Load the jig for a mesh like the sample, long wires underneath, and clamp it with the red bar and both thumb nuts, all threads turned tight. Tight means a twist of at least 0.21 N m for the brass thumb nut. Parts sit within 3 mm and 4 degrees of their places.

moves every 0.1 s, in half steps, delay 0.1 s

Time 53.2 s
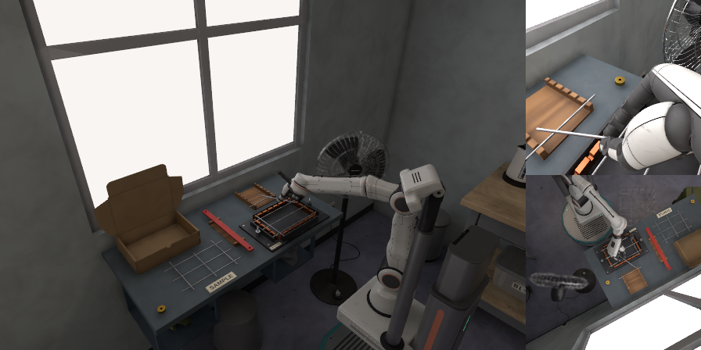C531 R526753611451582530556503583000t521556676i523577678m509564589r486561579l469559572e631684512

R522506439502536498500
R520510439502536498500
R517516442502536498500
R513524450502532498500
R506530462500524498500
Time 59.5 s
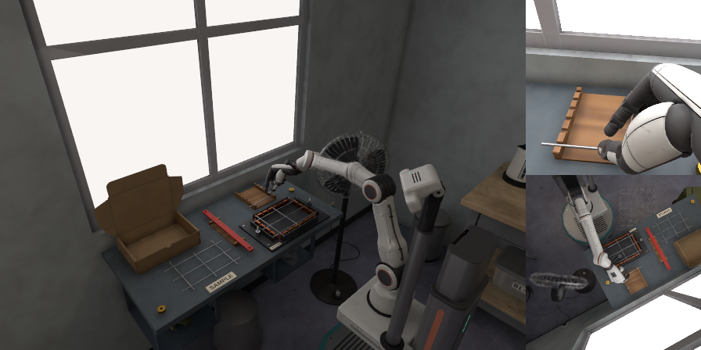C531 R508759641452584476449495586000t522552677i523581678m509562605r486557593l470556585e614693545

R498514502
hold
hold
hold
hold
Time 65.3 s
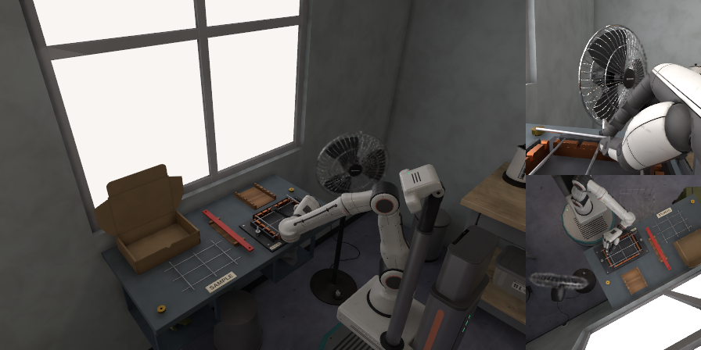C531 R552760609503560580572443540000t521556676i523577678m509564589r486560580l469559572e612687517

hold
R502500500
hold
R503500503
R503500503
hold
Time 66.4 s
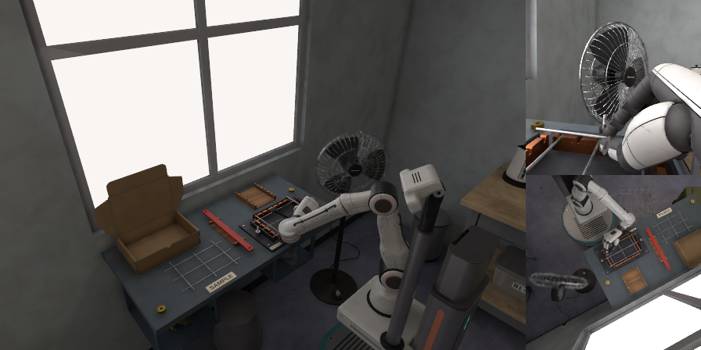C531 R552764609504562579571443541000t521556676i523577678m509564589r486560580l469559572e610687518

R504510501
hold
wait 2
Rt501507498i501493498
Rt499500500i500499500
Rt500499500i500501500
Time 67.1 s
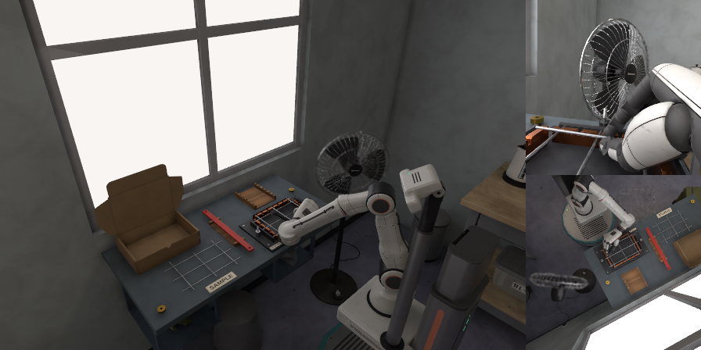C531 R552766609504562578571443541000t521556676i523577678m509564589r486560580l469559572e609688518

R502498500t500499500i500502500
Rt501499500i500503500
Rt501499499
Ri499503500
Ri499503500
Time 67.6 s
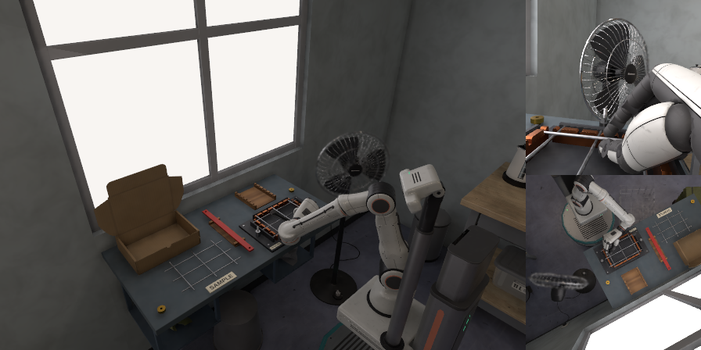C531 R552766609504562578571443541000t521553676i523578678m509564589r486560580l469559572e609688518

Ri499503500
Ri499503500
Ri499503501r501500500l499500500
Ri499503501
R499490496i499503501
R494476492i499504501
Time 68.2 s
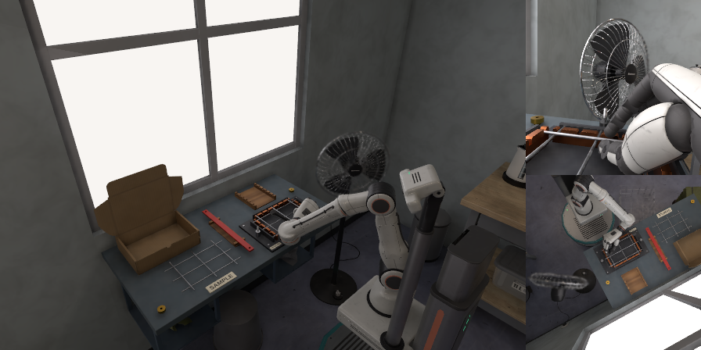C531 R552766609504562578571443541000t522552676i523580677m510564589r487560580l468559572e610688518

R484458488i500501501m500500503r499499502l502499503
R474442486t500500501m500500506l501499504
R464446486t500499501i500499500m500499506r499498508l502496506
R454462486m499498510r500499506l501498507
R461480489m499500506l501500505
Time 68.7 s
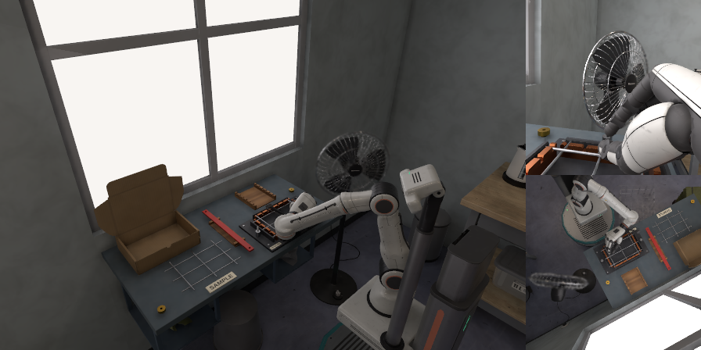C531 R545754606504562578571443542000t521552677i523582678m510563595r486558585l469556578e609687516

R482492496m499502505r500500503l500501504
R498498500m500500503r500500503l500500503
Rm500499504
Rr500500503
Rr500500503l501499501
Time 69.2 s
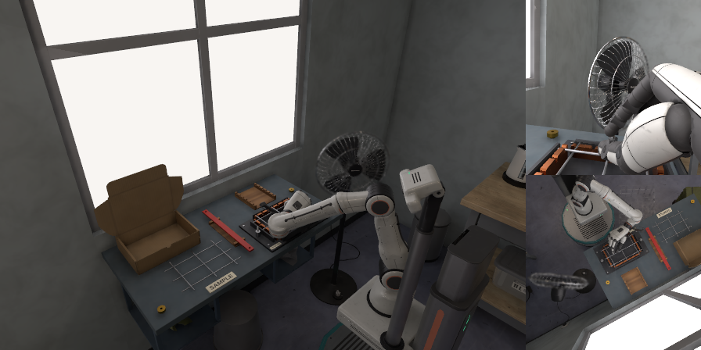C531 R541752605504562578571443541000t521552677i523581678m509562604r486558590l469556583e608688517

R500496500500500502500t500497500i500503500m500500501
R481486494497500505500t500492500i499508500r500499502
R458476486494498507500t500486500i499513500
R435484477490496510500t500488500i499512500
R420498474488496516500
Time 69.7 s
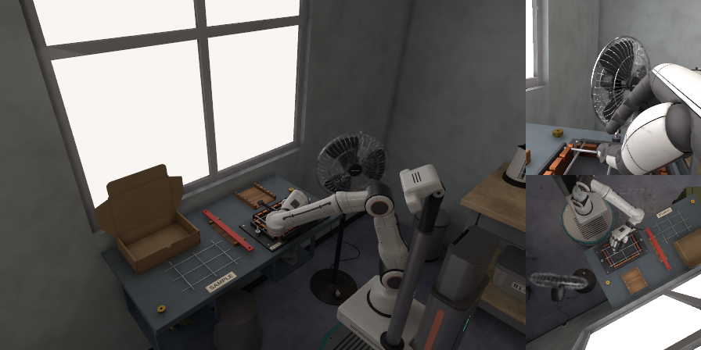C531 R535750603502564577572446543009t521544677i522588678m509562606r486557594l470555584e606688516

R410506472488496518500
R408508471486494517500
R410508472486494515500
R412508472486494515500
R410508472484492517500
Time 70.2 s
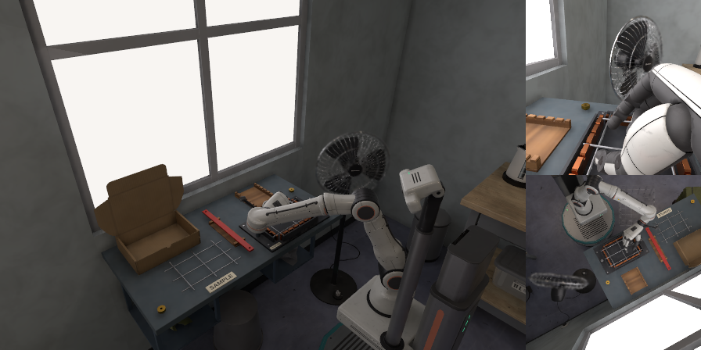C531 R508752594489573568578463551021t521537677i522595678m509562606r486557594l470555584e590696516

R410504472483492519500
R410502472484492517500
R410502472486492517500
R410502472486492517500
R410502472484492517500
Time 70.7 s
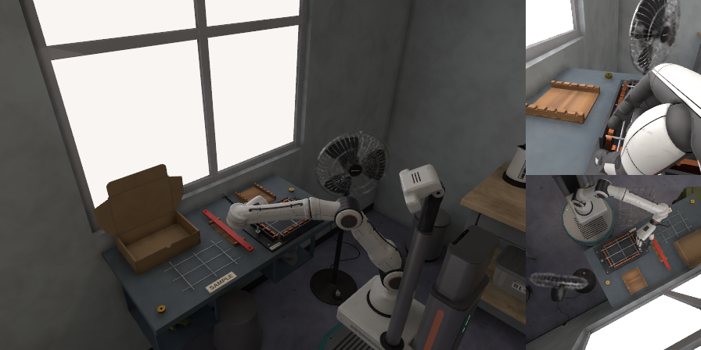C531 R482754585475579556579483559021t521537677i522595678m509562606r486557594l470555584e576706516

R410506474484492515500
R415514475487492513500
R438524482491492512500
R461526489494494509500
R483514494
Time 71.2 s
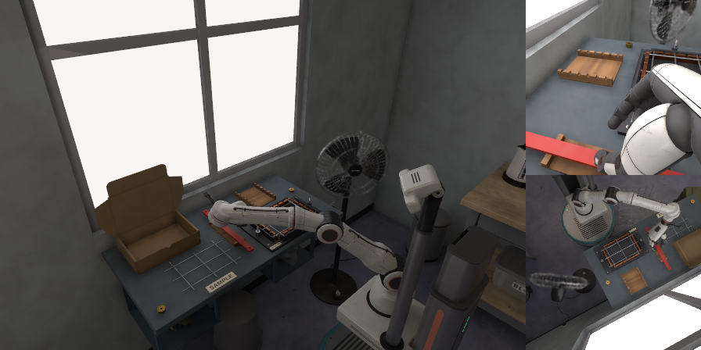C531 R460759578464582545577498564021t521537677i522595678m509562606r486557594l470555584e563721516

hold
hold
hold
hold
hold
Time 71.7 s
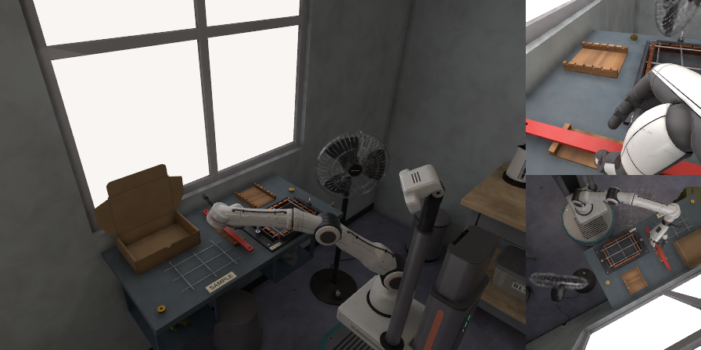C531 R459760577463582544576500565021t521537677i522595678m509562606r486557594l470555584e563721516

hold
R504496501
hold
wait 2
R502520500
R502540500500500502500
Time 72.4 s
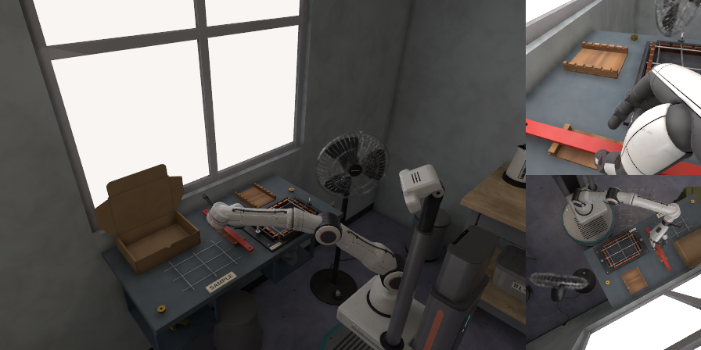C531 R459762578462582544576500565021t521537677i522595678m509562606r486557594l470555584e563720516

R504542501
R504526501
R504514499
hold
hold
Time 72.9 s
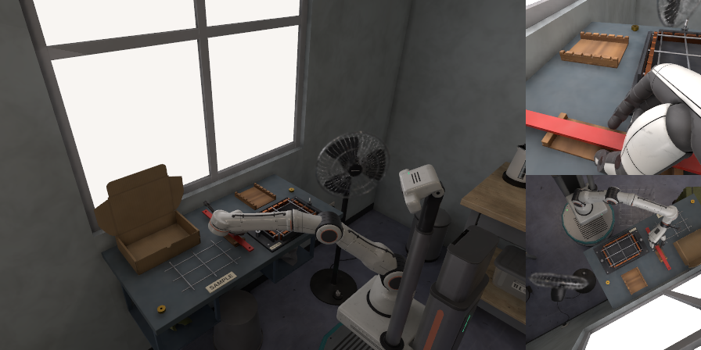C531 R459769578462581544576501565021t521537677i522595678m509562606r486557594l470555584e564719516

hold
hold
Rt500506500i500495500
hold
Ri500495500
Rt500504500i500495500
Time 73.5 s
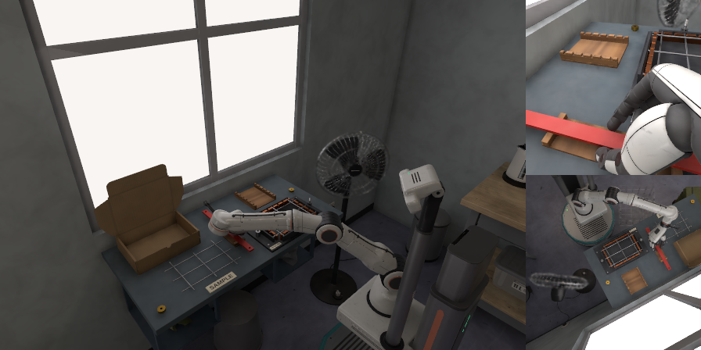C531 R459769578462581544576501565013t521542677i522591678m509562605r486557594l470555584e564719516

Rt500504500i500495500
Rt500504500i500494500
Rt501506498i501493498
Rt502520493i503479492m500500496r500501496l501501497
R502498500t503534487i506467486r500500496l501501496
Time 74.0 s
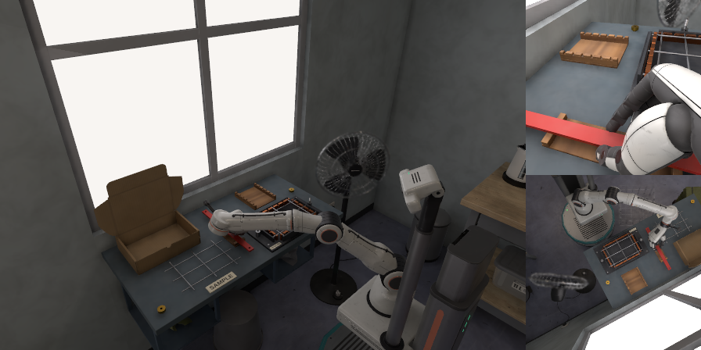C531 R459769578462582544576501565009t522545676i522587678m509562605r486557593l470555584e564719516

Rt504538485i507464484m500500495r500500496
Rt504538485i506464484m500500495r500500496l501501496
Rr500500496
Rm500500496r500500496l501501497
Rm500500496r500501496l500501497
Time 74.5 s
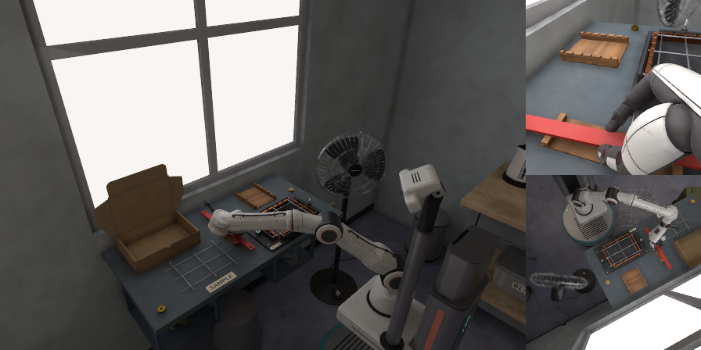C531 R459769578462581544576501565007t521546676i523586678m509562597r486557586l470557578e564719516

hold
Rt506537485m500500496r499501496l500501497
Rm500500496r499501496l500501497
hold
Rm500501497r500502498l500501498
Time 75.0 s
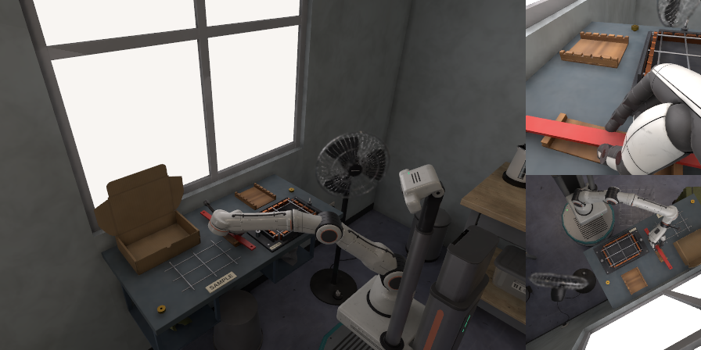C531 R459769578462581544576501565007t521546676i523586678m509563592r486558581l469559573e564719516

hold
R502488498
R502476498r499502499
R508460502498496500500
R518446504498488500500
R528436510496478501500
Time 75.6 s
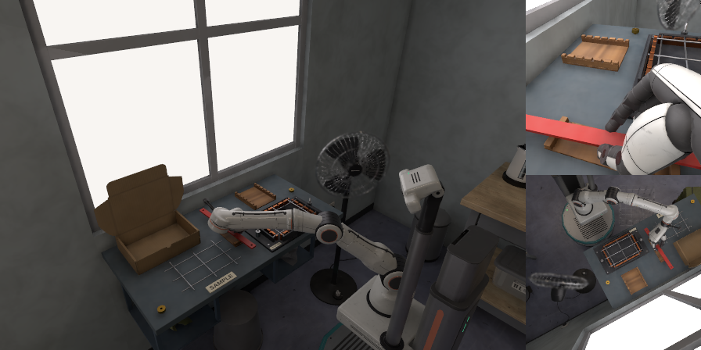C531 R459765578462582543575501566008t521546676i524586678m509564590r485561579l469559572e565719516

R540440515494472501500
R549446519494468501500
R554452522494464501500
R558458525492462500500t507537485m500500499
R559462528492462500500
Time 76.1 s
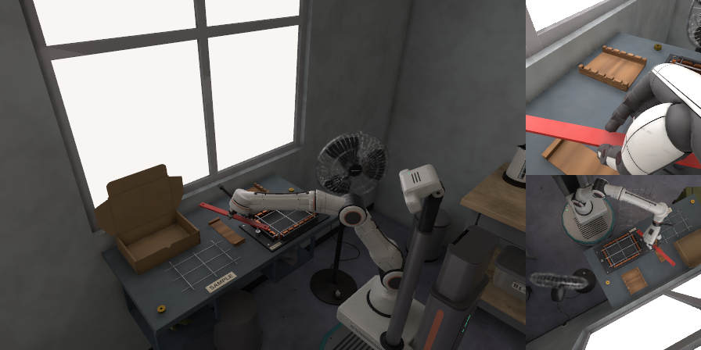C531 R470750582451584524551505586008t521546676i524586678m509564590r485561579l469559572e593694518

R561464530492464500500
R562470532494464499500
R564474535496462499500
R566478533496462499500
R568482534497462497500
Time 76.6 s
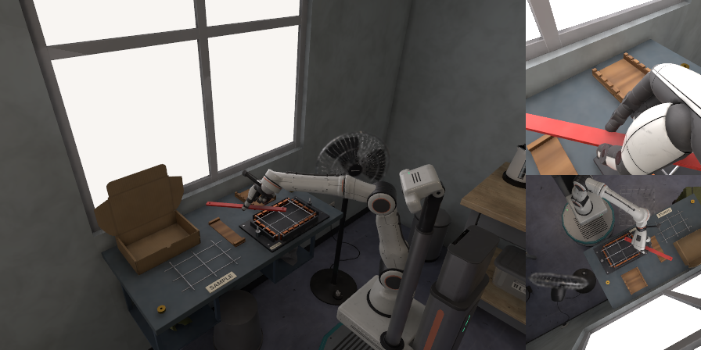C531 R486743589447585500518511598008t522546676i524586678m509564589r485561579l469559572e617686518

R568486534497462497500
R571490532498462500500
R572494528500462502500
R570498524502464502500
R567502521503464503500
